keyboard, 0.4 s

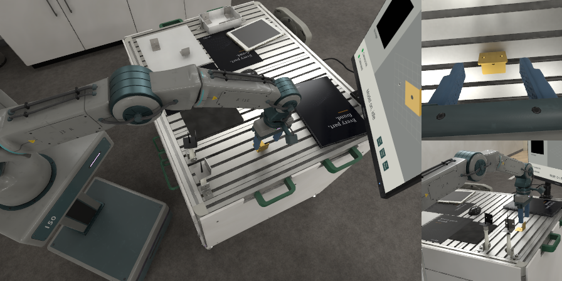R 170 658 398, -1 100 0, -91 -1 -42, 66. Camera 723, -2 85 52, 100 2 0

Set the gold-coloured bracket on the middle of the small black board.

> a1 f34 e1
